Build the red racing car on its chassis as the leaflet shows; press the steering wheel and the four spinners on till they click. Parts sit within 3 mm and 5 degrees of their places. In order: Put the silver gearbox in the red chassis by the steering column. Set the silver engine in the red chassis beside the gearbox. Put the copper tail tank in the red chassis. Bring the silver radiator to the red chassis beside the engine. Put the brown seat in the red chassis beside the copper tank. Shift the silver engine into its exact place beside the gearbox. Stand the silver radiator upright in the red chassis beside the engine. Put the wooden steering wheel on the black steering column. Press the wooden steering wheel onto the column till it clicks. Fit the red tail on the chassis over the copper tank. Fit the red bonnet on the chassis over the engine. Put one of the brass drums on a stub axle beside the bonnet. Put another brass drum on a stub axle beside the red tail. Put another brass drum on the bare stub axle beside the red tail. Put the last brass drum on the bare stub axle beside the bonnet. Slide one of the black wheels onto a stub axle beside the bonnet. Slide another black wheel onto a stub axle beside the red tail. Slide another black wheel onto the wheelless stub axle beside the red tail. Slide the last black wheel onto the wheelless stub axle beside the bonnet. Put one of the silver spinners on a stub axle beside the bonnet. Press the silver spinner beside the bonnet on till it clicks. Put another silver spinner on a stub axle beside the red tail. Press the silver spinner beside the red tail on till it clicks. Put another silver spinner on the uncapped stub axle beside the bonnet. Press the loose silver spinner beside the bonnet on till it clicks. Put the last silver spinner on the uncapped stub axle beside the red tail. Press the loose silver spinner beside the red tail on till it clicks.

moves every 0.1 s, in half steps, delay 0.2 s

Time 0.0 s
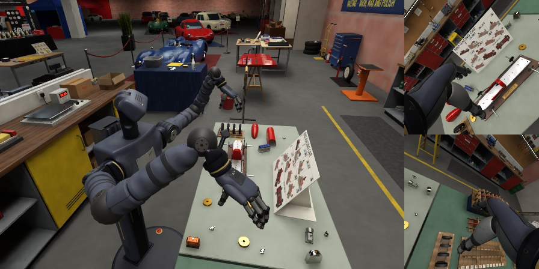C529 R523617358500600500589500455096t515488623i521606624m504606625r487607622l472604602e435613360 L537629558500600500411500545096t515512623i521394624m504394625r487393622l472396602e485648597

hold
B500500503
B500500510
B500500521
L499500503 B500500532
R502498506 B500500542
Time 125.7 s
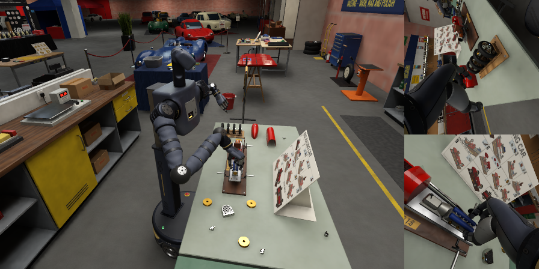C529 R542695503493598483598503483026t515518624i515573626m507544564r490542557l478541552e471665455 L544685682558581505493499600043t515494625i515413626m506457574r490460566l479460559e452669672

Rm499500505l500500503
Ri500502500r500499505
Rr500500502l501500502
R501494502m500500501r500500502
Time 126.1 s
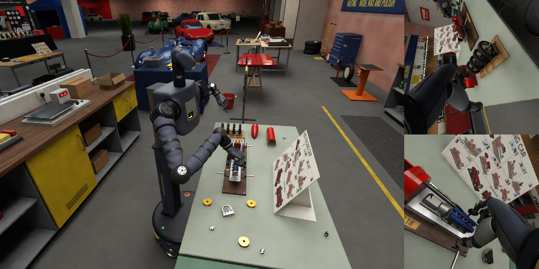C529 R542695503493598483598504483048t515503624i515590625m506543573r490540564l478539557e471665455 L544685682558581505493499600043t515494625i515413626m506457574r490460566l479460559e452669672

R501482504l501500502
R501470504
R502458506l500500501
R493462486494494502500
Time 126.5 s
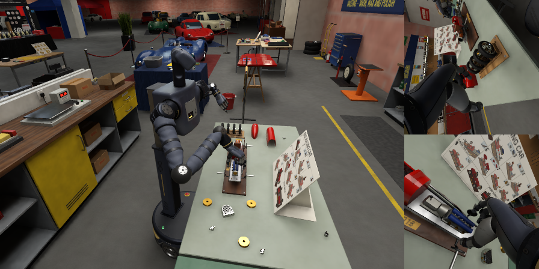C529 R542692504493598483598504483048t515503624i515590625m506543574r490540566l479539559e472664455 L544685682558581505493499600043t515494625i515413626m506457574r490460566l479460559e452669672

R475480449488488502500
R462504418481482500500
R454526402476476498500
R450540397471472497500
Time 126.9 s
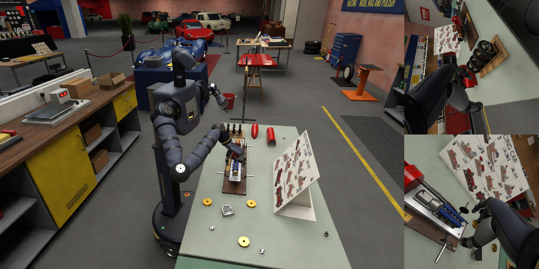C529 R539686497494597476599503489048t515503624i515590625m506543574r490540566l479539559e471660451 L544685682558581505493499600043t515494625i515413626m506457574r490460566l479460559e452669672

R451546399471470497500
R454550402471472496500e379436477
R457552403475474494500
R467554414479480495500
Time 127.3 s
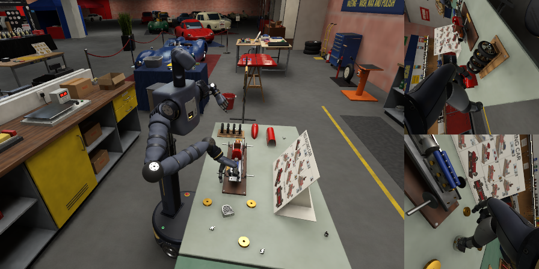C529 R529695473503589455600501510048t515503624i515590625m506543574r490540566l479539559e444650442 L544685682558581505493499600043t515494625i515413626m506457574r490460566l479460559e452669672

R480552433485486495500
R493538458492492496500
R498518484
hold
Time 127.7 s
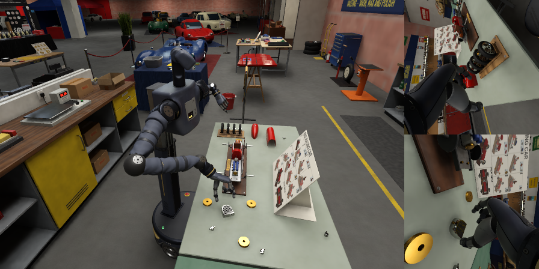C529 R523706455513582444597500523048t515503624i515590625m506543574r490540566l479539559e427640441 L544685682558581505493499600043t515494625i515413626m506457574r490460566l479460559e452669672

hold
hold
R502518489502498499500
R506536476502496499500
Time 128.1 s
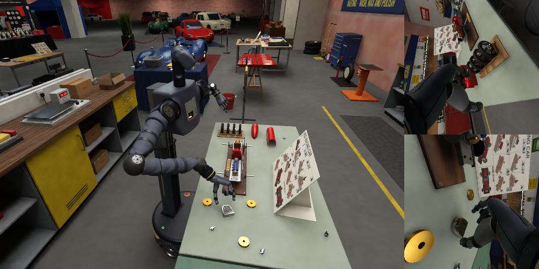C529 R523707455514582444597500524048t515503624i515590625m506543574r490540566l479539559e426640441 L544685682558581505493499600043t515494625i515413626m506457574r490460566l479460559e452669672

R506538475
R505532477500498500500
R504526482
R504520488
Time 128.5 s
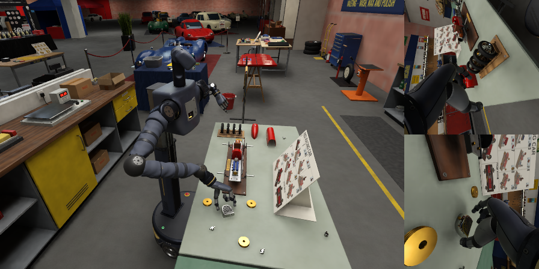C529 R524715449515582445597500526048t515503624i515590625m506543574r490540566l479539559e426642441 L544685682558581505493499600043t515494625i515413626m506457574r490460566l479460559e452669672

R502510493
hold
hold
hold
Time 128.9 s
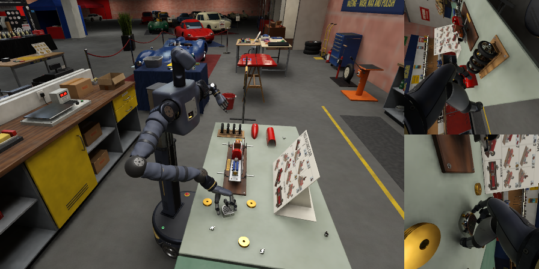C529 R525718448515582445597500526048t515503624i515590625m506543574r490540566l479539559e427643442 L544685682558581505493499600043t515494625i515413626m506457574r490460566l479460559e452669672

Rt500505500i500493500
hold
Ri500494500
Rt500504500i500494500
Rt500504500i500494500
Rt500504500
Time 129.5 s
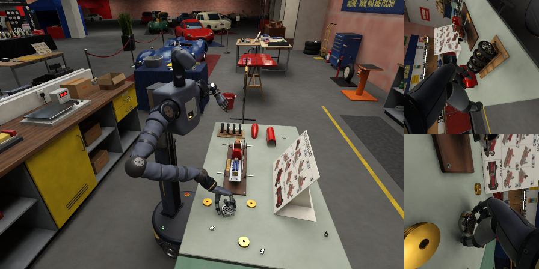C529 R525718448515582445597500526041t515508624i515584625m506543574r490540566l479539559e427643442 L544685682558581505493499600043t515494625i515413626m506457574r490460566l479460559e452669672

Rt500504500i500501500
Rt500503500i500497500
Rt501509499i501490499m500500498r500500498l500501498
Rt501515499i502482498m500500497r500500497l501500497
Rt501516498i502482497m500500497l501501497
Rt501518498i502481497m500500497r500500497l501501497
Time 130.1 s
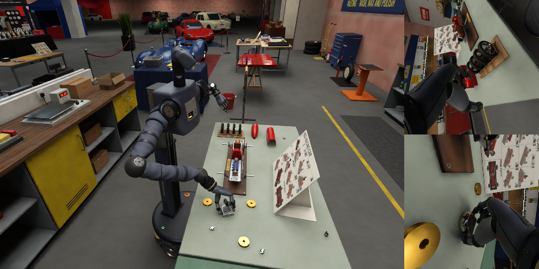C529 R525718448515582445597500526034t515512624i515579625m506543573r490540565l479539558e427643442 L544685682558581505493499600043t515494625i515413626m506457574r490460566l479460559e452669672

Rm500500497r500500497
Rm500500497r500500497l500500498
Rm500500497r500500497l500500498
R500492500 L513494493494498502500
R500478500t501519498m500500497r500501497l500501498 L539484484485496505500
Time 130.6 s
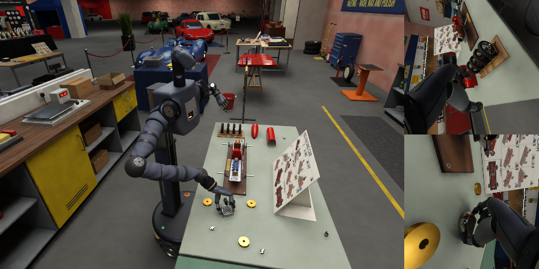C529 R525718448515582445597500526034t515512624i515578625m506544569r490540561l479540555e427643442 L544685682558581505493499600043t515494625i515413626m506457574r490460566l479460559e452669672

R503462503505502502500 L566482470474494511500
R508452510515504505500m500500497l500501498 L586488454468490518500
R511450519526508508500i501482497m500501498r499501498 L595496440466490523500
R515454531539512509500 L595502428467492527500
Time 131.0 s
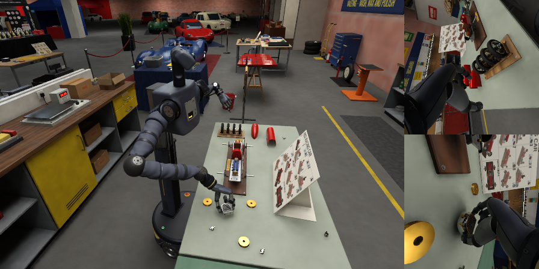C529 R525712448514584447597500525034t515512625i516578625m506544565r491541558l479541552e426639441 L554682677552585496488512599043t515494625i515413626m506457574r490460566l479460559e464669679

R518458538548514508500 L587508418473492531500
R519464540550514510500 L578514408479494535500e585486529
R518470538552514509500m500501499r500502499l500501500 L564518400481496536500e583482525
R518472538551514507500 L553520394486498537500e583482519
